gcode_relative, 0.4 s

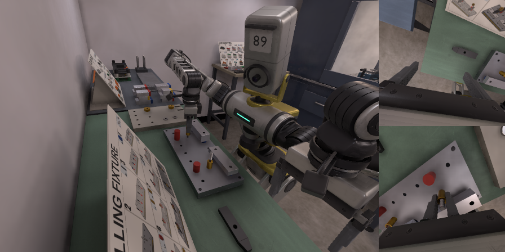R 298 -112 49, 0 0 -100, -43 -90 0, 19. L 336 391 154, 0 0 -100, 0 -100 0, 110. Base. Camera 632 474 449, -43 -75 -50, -88 47 6

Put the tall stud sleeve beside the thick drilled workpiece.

T1 G91 G1 X0.1 Y-0.2 Z-13.9 A0.0 B0.0 C0.0 S6.9
